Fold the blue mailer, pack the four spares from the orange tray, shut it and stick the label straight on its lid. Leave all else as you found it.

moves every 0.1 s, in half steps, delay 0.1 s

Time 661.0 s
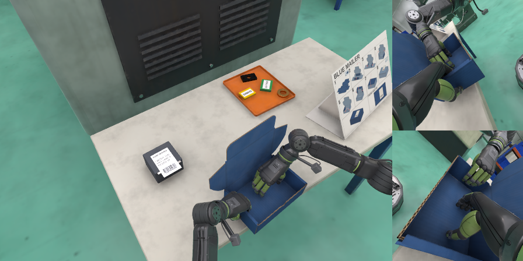C551 R551746374499600500417499444071t516502624i521587625m504588625r488590622l473589609e637711362 L521742346512599509421515441004t516460622i521442624m504441623r488439620l472439610e493711257

Lm500507497
R508520499 Lr500502499l501503499
R509486493502506498500 Ll501502500
R511446487500514498500 Lt503470485
R512420477500526500500t500501500e528474517
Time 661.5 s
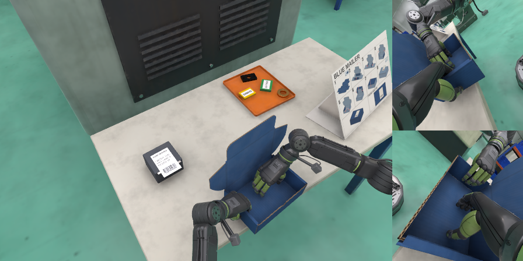C551 R552745374499600500417499444070t516503624i521588625m504588625r488590622l473589609e638711362 L521742346512599509421515441004t516460623i521442624m504441623r488440620l472440609e493711257

R513420471500534500500 L502496498t502472486i499517493e498494502
R515428466500536500500 L499498506498510504500
R511432467500538502500 L496502516495520509500t502473486m501508496l500502499
R505444465498538504500 L494506525493526511500
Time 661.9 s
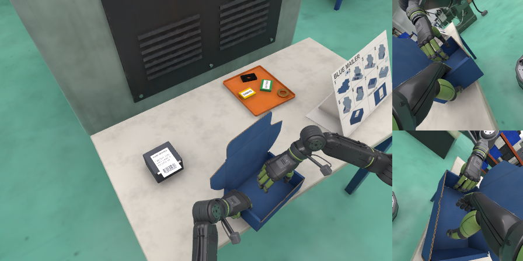C551 R554729368500600500406500466069t515505625i521589625m504589625r488590622l473589609e645706366 L521740347512599509419514443003t517459622i522440625m504441624r488441620l473441609e493710259

R498454462499536508500 L491504527493530515500
R488470455501534512500 L488502525493532515500t500473487i498518493r500501500
R477488450502532518500 L490502523495530515500
R469502447502530522500 L493502513497520510500
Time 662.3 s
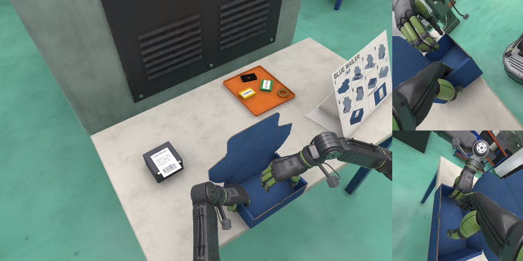C551 R553719360494600502400494492069t515505625i521589625m504589625r488590622l473589609e647704366 L519742353504600502408504461003t517459623i522440625m505441623r488442620l473442608e498705272

R467506447502530524500 L498500502
R465506447504530524500
R465508447504528524500
R465510445504528524500
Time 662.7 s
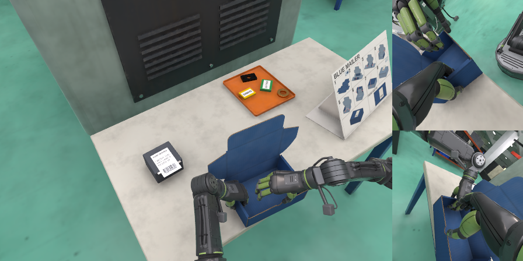C551 R546720351480598506403480512069t515505625i521589625m504589625r488590622l473589609e645711364 L518742354500600500405500470003t517459623i521440625m505441623r488442620l473442608e500703277

R465510445504530524500
R465508447504530524500
R467508451504526524500
R479504470502516516500
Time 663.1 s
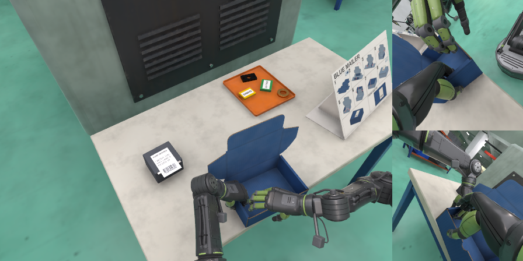C551 R537722338464592516414461534069t515505625i521589625m504589625r488590622l473589609e635721357 L518742354500600500405500469003t517459623i521440625m505441623r488442620l473442608e500703277

R495500488501506506500
hold
Lt499473486i499517493m500508496r500501500
hold
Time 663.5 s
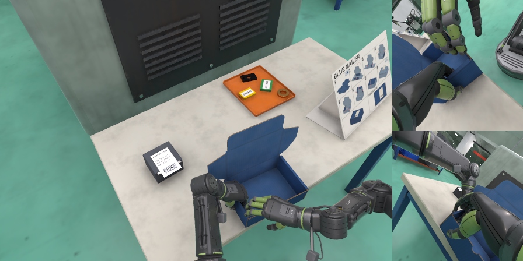C551 R534723335459589520420455539069t515505625i521589625m504589625r488590622l473589609e631725353 L518742354500600500405500469003t517459623i521440625m505441623r488442620l473442608e500703277

hold
L504496498
hold
L504496498
hold
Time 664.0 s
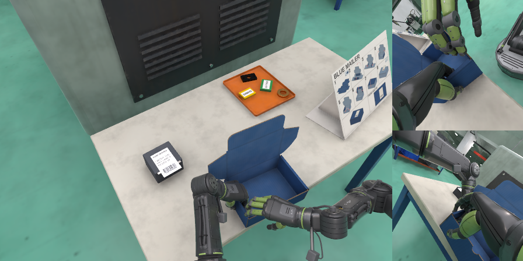C551 R534723335459589520420455539069t515505625i521589625m504589625r488590622l473589609e631725353 L518742354500600500405500469003t517459623i522440625m504442623r488442620l473442608e500703277

hold
hold
R492516501500514500500 Lt497480491i498512496m500507497
R484534504500524500500 Lt496487494i499509497m500506497
R486538501500520500500 Lt496491496i499507498m500505498r500499501l500499500
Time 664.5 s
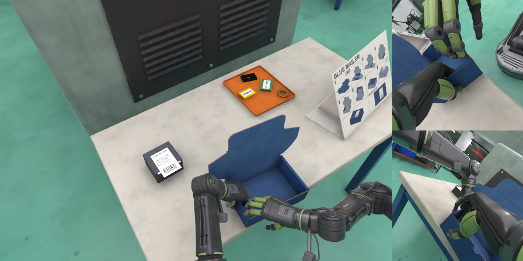C551 R532726335461589522423455544069t515505625i521589625m504589625r488590622l473589609e630726352 L518742354500600500405500469004t516460623i521440625m504442623r488442620l473442608e500703277

R496532502 Lt497493497i500505499m500503499
R502528502 Lt497494498i500504499m500502500
R504524502e510506499 Lt498494498i500503499m500501500l500499501
R502522500e506504501 Lt499495498
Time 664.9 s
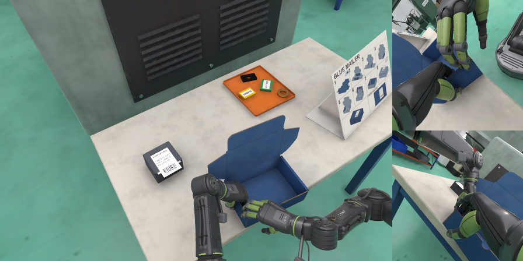C551 R531731336461589525426454548070t515505625i521589625m504591624r488590622l473589609e629730348 L518742354500600500405500469006t515462624i521440625m504442624r488441621l473441609e500703277

R500518502 Li500502499m501500500
Rm501496502 Lt500494498i500503500m500501500l500501500
hold
Rm501495503
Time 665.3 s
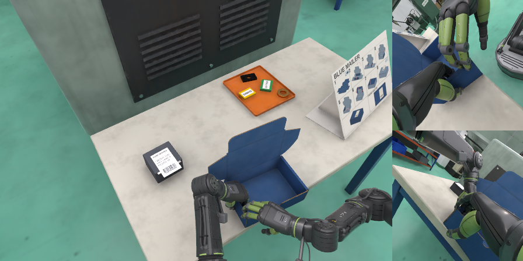C551 R531732335460588526427452548071t515505625i521589625m504592624r488590622l473589609e630730348 L518742354500600500405500469007t515462624i521441625m504442624r488441621l473441609e500703277

R500522502 Li500502499
R500530502m500494502
R500536504 Lt501493498i500502499m500499501
R500540504495502492500m499493502
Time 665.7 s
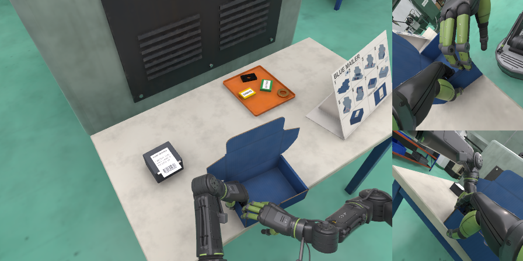C551 R531732335459587527427451548071t515505625i521589625m505593625r488590622l473589609e630730348 L518742354500600500405500469007t514463624i521441625m504442624r488441621l473442609e500703277

Rm499491503 Lt501493498
Rm499488503
R501534510m499486503
Rm499485502
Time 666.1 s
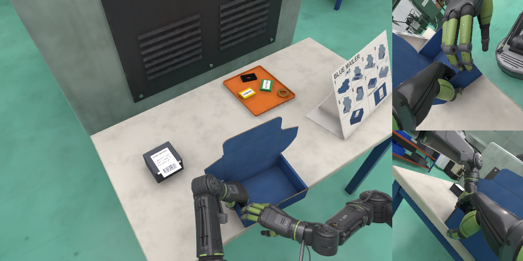C551 R531733335457586529428449547073t515505625i521590625m505596625r488590622l473590609e631731347 L518742354500600500405500469008t514464624i521441625m504441625r488441621l473442609e500703277

R503526510t500505500m499495502r500494500l500496500 Lt502490497i500503499m500501499l500501500
R507490509491500487500t500511500m499498501r500488500l500489500 Lt503479492i500508497m500503498r500501500
R513452511491496485500i500499500m500499500r500488500 Lt505468485i499514495m501507497r500503499l500502499
R530440523491484485500t500510500m500501500r500490500e512450541 Lt505468484i499516494m501507497
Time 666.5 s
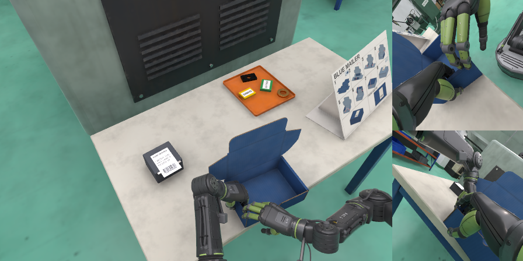C551 R532731336461588527426453548065t515511625i521589625m504594626r488581622l473581611e630731348 L518742354500600500405500469005t515460623i521440625m504441624r488442621l473442609e500703277

R552452537492472483500t500501499i500497500m500499499r500506500l499509499 Li499518493m501509496r500503499
R563464550492466481500t500511498i499490500m500494500r500508500l499508500 Li499519492
R563470554492466481500t500502500i500489500m500490500r500497500l500496500
R559472553492466483500t500502500i500488500m500488500r500495500l500492500
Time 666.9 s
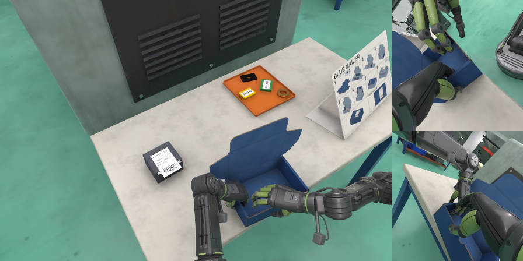C551 R541723343467593516414464536056t515518624i521586625m504593625r488582622l472586609e639721358 L518742354500600500405500470004t515459623i521440625m505441624r488442621l473443608e500703277

R557476551494466482500i500495500m500488500l500496500
R553482549496466484500i500495500m500488500r500496500l500497500
R549488548496466484500t500511498i500494499m500499499r500497500l500498500
R545496548498466484500t500500501i500498500m500496500l500497500
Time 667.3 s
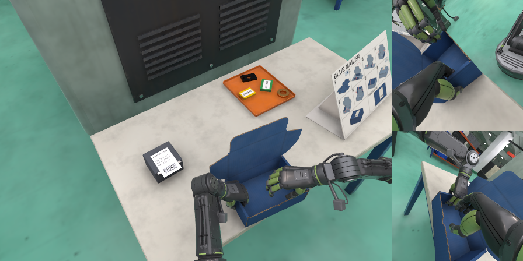C551 R554718355478597505403478511040t515520624i521574625m504576625r488576622l473578609e653711364 L518742354500600500405500470004t515459623i520440625m505441624r487442621l473443608e500703277

R543502546501464486500t500508499i500495499m500497499
R538506545501464488500t501516496i500490498m500491499
R536510543501464488500t500496500i500502500m500498500
R536512543503464486500
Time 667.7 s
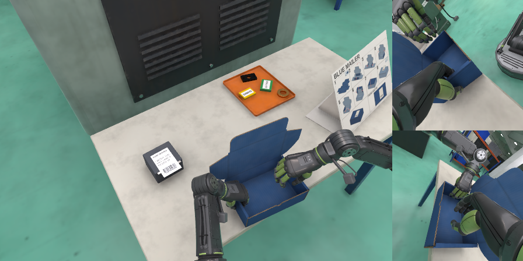C551 R563719365488599500402488485020t516533622i521566624m504571624r488574622l473576609e660706366 L518742354500600500405500470004t515459623i520440625m505441624r487442621l473443608e500703277

R534512543505464487500
R534512543503464488500
R532512539503468488500
R520506522503480492500
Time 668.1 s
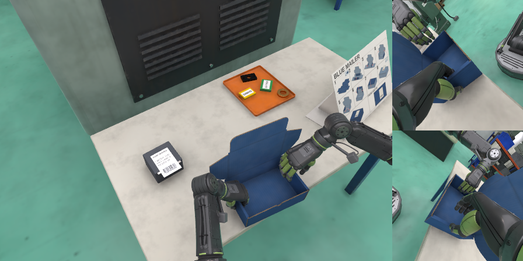C551 R571723375497600499409497459038t515520624i521573625m504573625r488574622l473576609e659704367 L518742354500600500405500470004t515459623i520440625m505441624r487442621l473443608e500703277

hold
hold
R500498498500500500500
hold
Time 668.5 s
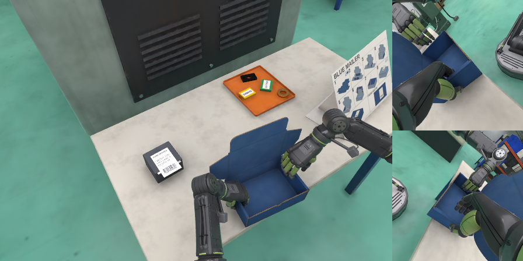C551 R573723377500600500411500454038t515520624i521573625m504573625r488574622l473576609e658702367 L518742354500600500405500470004t515459623i520440625m505441624r487442621l473443608e500703277

hold
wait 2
Re492508499
Re479530492 Lt504471485m500510496r501504499
Re466546485
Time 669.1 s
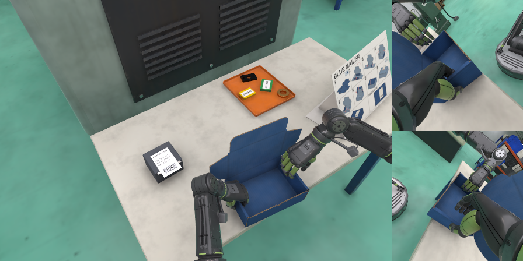C551 R573723377500600500411500454038t515520624i521573625m504573625r488574622l473576609e657703367 L518742354500600500405500470004t515459623i520440625m505441624r487442621l473443608e500703277

Re460548482
Re458544480
Re454542478
R502498500e452538477
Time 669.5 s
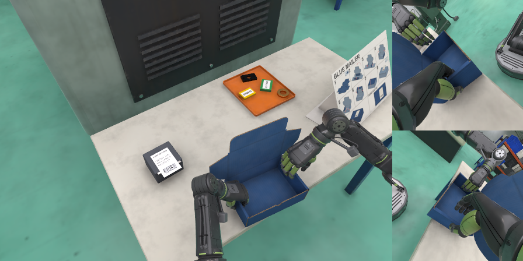C551 R573723377500600500411499454038t515520624i521573625m504573625r488574622l473576609e650713364 L518742354500600500405500470003t515459623i520440625m504442624r488443621l473444608e500703277

Re449534475
Re447530473
Re458520478
hold
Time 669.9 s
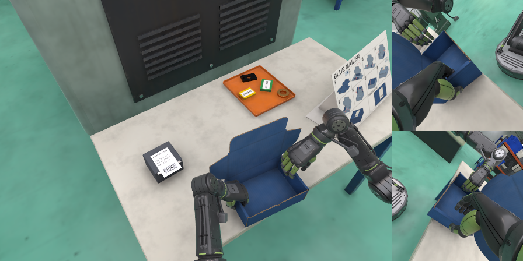C551 R573723377499600499411499454038t515520624i521573625m504573625r488574622l473576609e640721358 L518742354500600500405500470003t515459623i520440625m504442624r488443621l473444608e500703277

hold
hold
R502498498502500500500
Rt500501500i500499500m500498500r500497500l500498500
